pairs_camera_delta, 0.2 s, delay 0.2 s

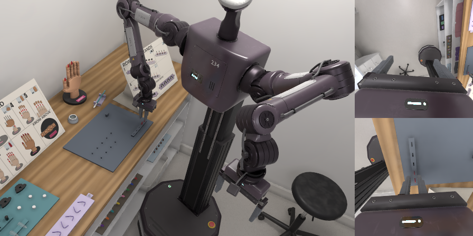R -179 -6 1704, -16 73 66, -90 -39 21, 18. L 159 230 898, -15 73 66, -71 -55 44, 110. Base. Camera 2064, 15 -73 -66

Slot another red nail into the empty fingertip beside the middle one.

R: position x=-2 y=+10 z=+9 rotation rx=+0.1 ry=-0.3 rz=-0.4 | L: position x=+0 y=+0 z=+0 rotation rx=+0.0 ry=+0.0 rz=+0.0 | base forward=+0 left=+0 turn_left=+0.0
